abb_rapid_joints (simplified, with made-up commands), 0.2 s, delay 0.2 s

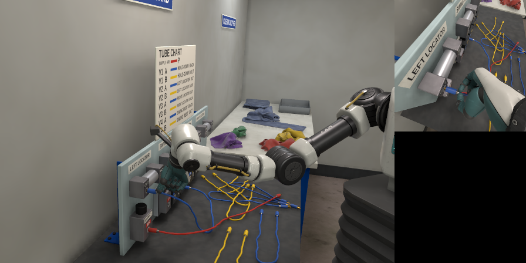R joints 55 5 51 -25 -101 134, 629 -373 1038, 52 -4 -86, -63 -70 -34, 0, tips 16 37 107, 19 53 109, 7 45 63, -10 43 55, -22 42 51. Torso joints 425. Base. Camera 940 564 1510, -40 -88 -26, -91 41 3
MoveAbsJ [55.2,4.6,51.1,-24.7,-101.1,134.4], v10, fine, tool0;
g_MoveTo 0.0;
Set_thumb [15.7,37.0,107.2];
Set_index [18.7,52.7,109.5];
Set_middle [6.6,44.8,62.7];
Set_ring [-10.0,43.3,55.3];
Set_little [-21.8,41.6,50.6];
Set_torso [424.6];
Set_base [0.0,0.0,0.0];

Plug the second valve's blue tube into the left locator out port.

MoveAbsJ [58.7,5.4,43.7,-24.6,-97.0,135.9], v150, fine, tool0;
Set_thumb [21.4,62.7,87.3];
Set_index [24.8,28.4,87.4];
Set_middle [6.6,44.8,62.8];
Set_ring [-10.1,43.5,55.0];
Set_little [-21.3,41.5,50.7];
Set_base [-0.1,0.1,0.0];
